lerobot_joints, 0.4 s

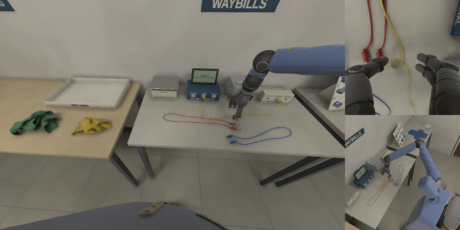R joints 109 42 -120 108 -66 1 151, 778 -257 58, 14 0 -99, 99 5 14, 71, tips 0 -48 177, 15 46 178, -15 46 178. Torso joints 623. Base. Camera 134 12 638, 66 16 -73, 22 -97 -1
{"j1.pos": 109.1, "j2.pos": 41.8, "j3.pos": -119.6, "j4.pos": 107.9, "j5.pos": -66.5, "j6.pos": 0.7, "j7.pos": 151.2, "grip.pos": 47, "thumb_x.pos": 0.0, "thumb_y.pos": -47.8, "thumb_z.pos": 177.0, "index_x.pos": 15.2, "index_y.pos": 46.1, "index_z.pos": 178.2, "middle_x.pos": -15.2, "middle_y.pos": 46.2, "middle_z.pos": 178.1, "t1.pos": 622.8, "forward.pos": 0.0, "left.pos": 0.0, "turn_left.pos": 0.0}

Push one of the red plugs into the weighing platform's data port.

{"j1.pos": 109.7, "j2.pos": 43.5, "j3.pos": -119.6, "j4.pos": 113.3, "j5.pos": -67.2, "j6.pos": -0.7, "j7.pos": 154.5, "grip.pos": 47, "thumb_x.pos": 0.0, "thumb_y.pos": -47.6, "thumb_z.pos": 176.9, "index_x.pos": 15.2, "index_y.pos": 46.2, "index_z.pos": 178.4, "middle_x.pos": -15.2, "middle_y.pos": 45.9, "middle_z.pos": 178.4, "t1.pos": 622.5, "forward.pos": 0.1, "left.pos": 0.1, "turn_left.pos": 0.0}
